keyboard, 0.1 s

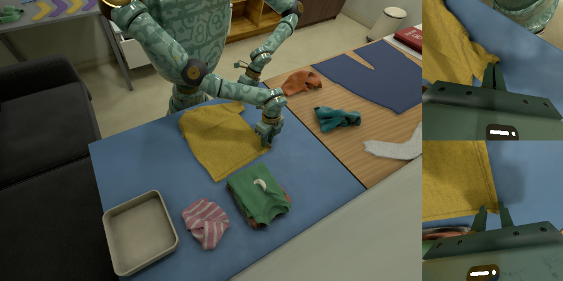R 248 721 481, 9 98 -19, 82 4 57, 27. L 154 716 727, -32 91 -28, 67 42 61, 2. Base. Camera 746, 2 83 56, 100 -2 0

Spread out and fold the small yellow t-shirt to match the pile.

R> f1 s1
